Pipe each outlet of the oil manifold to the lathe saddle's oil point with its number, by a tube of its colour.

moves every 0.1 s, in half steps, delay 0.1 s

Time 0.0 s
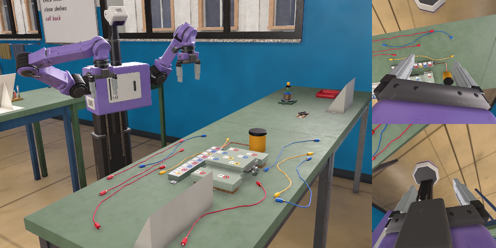C517 R404581640500600500420500440094e322543640 L501571669500600500580500560094e494520753

hold
R500494500 L500494500
R500482500e500482500 L500482500e500482500
R500464500e500464500 L500464500e500464500
R500446500e500448500 L500446500e500450500
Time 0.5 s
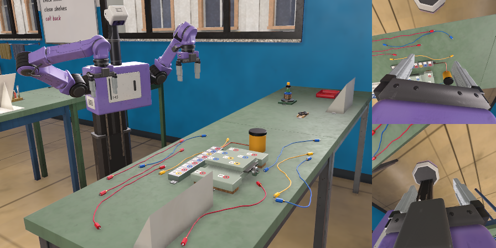C517 R404578640500600500420500440094e322540640 L501568669500600500580500560094e494517753

R499438502e501444503 L499438502e497446501
R499442502e501446503 L499442502e497448501
R500450500e500450500 L500450500e497450501
R500456500e500454500 L500456500e500452500
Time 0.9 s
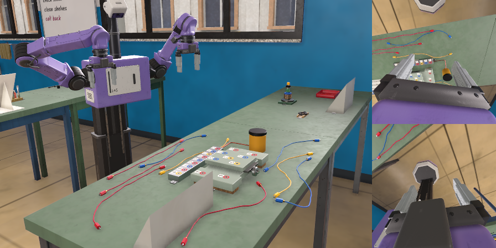C517 R404569640500600500420500440094e322532640 L500559669500600500580500560094e493510753

R500464500e499458497 L500464500e504454501
R500478500e499472497 L500478500e504470501
hold
hold
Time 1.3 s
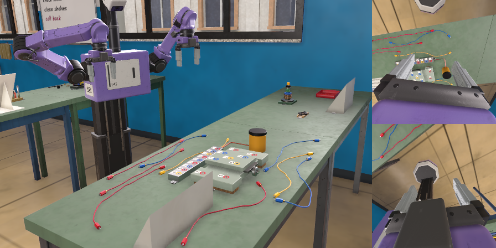C517 R404563640500600500420500440094e322525640 L500553669500600500580500560094e494502753

hold
hold
hold
B501500500
B508500501
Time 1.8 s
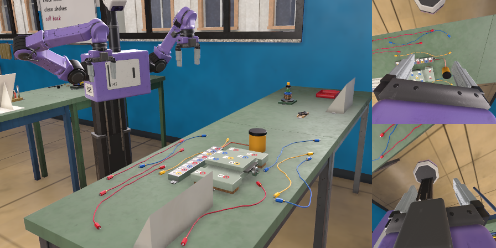C517 R404563640500600500420500440094e322524640 L501553669500600500580500560094e494502753

B520500502
B535500504
B547500506
B557500507
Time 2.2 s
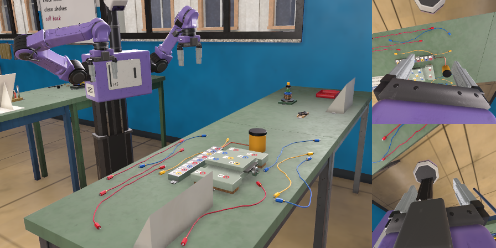C517 R408562636501600499420500440094e327524633 L504552665501600499580500560094e498502747

R507504493 B562501508
B563501508
B560501507
B553500504
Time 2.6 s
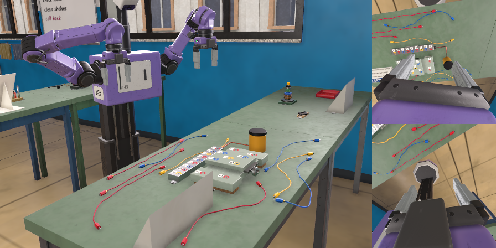C517 R427563614500600500422500438094e345524612 L523553646500600500578500562094e513502730

B543500504
B530500503
B515500503
B509500499
